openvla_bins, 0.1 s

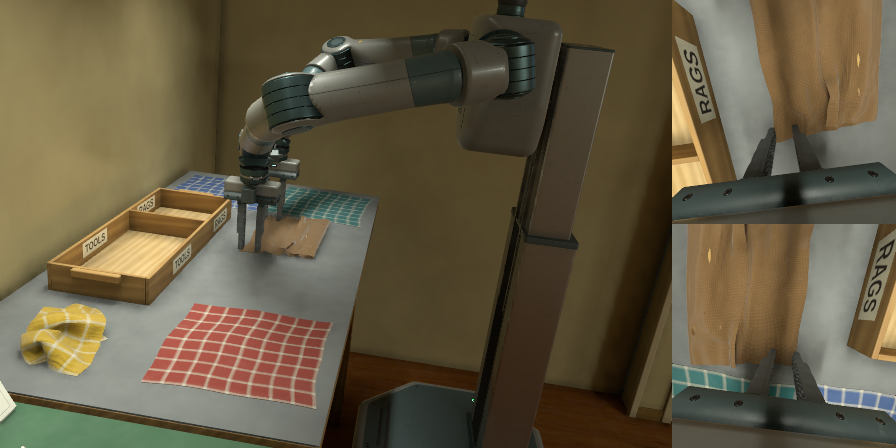R -182 -25 1773, -10 94 34, -99 -14 9, 30. L -214 52 1548, -10 94 34, 99 14 -10, 30. Base. Camera 604, 10 -94 -34

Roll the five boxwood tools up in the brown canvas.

128 128 128 128 128 128 52 129 128 128 128 128 128 52 128 128 128
